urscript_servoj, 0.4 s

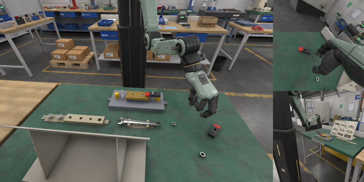R joints 6 24 86 6 -74 -11, 734 -32 968, 1 -1 -100, 100 7 0, 49, tips 20 22 149, 31 90 150, 8 90 150, -13 48 80. Torso joints 754. Base. Camera 990 -427 1367, -72 30 -62, 38 92 0
servoj([0.1108, 0.4257, 1.4981, 0.1118, -1.2832, -0.1840])
rq_move(147)
set_thumb([0.020, 0.022, 0.149])
set_index([0.031, 0.090, 0.150])
set_middle([0.008, 0.090, 0.150])
set_ring([-0.013, 0.048, 0.080])
set_torso([0.754])
set_base([0.000, 0.000, 0.0000])

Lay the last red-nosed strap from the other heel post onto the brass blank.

servoj([0.0572, 0.5838, 1.1341, 0.2432, -1.1177, -0.4063])
set_thumb([0.020, 0.021, 0.149])
set_base([0.000, 0.000, -0.0004])
